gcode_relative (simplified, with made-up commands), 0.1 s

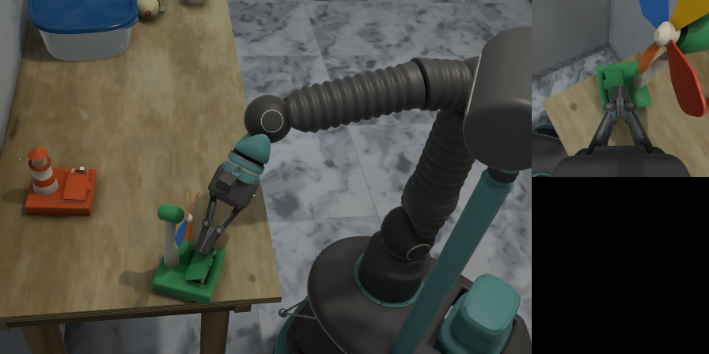R 280 457 62, -4 70 -71, 95 24 18, 0. Camera -97 924 867, 35 -59 -72, -80 -60 10

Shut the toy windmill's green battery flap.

G91 G1 X-3.2 Y1.4 Z-3.2
